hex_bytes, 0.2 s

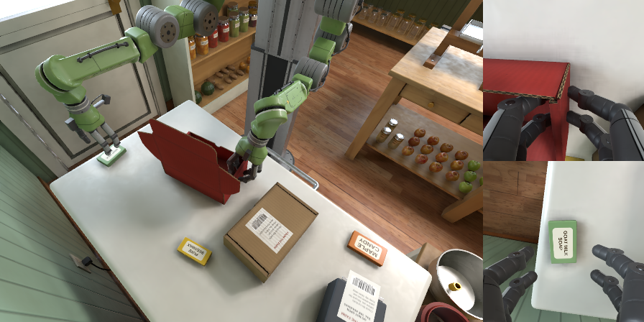R -423 649 530, 0 100 0, 86 0 -50, 73, tips 19 -44 147, 18 45 147, -18 45 147, -18 -45 147. L 30 694 451, -27 95 -14, 84 16 -51, 5, tips 18 11 143, 18 -11 144, -18 -11 143, -18 10 144. Base. Camera 1623, 4 81 59, 100 -5 0

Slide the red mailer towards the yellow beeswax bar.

8197FE7F38017F88006AD8008008008008008008008008008008008008117FB7F18017F8801FF28008008008008008008008008008008008007F08017FD
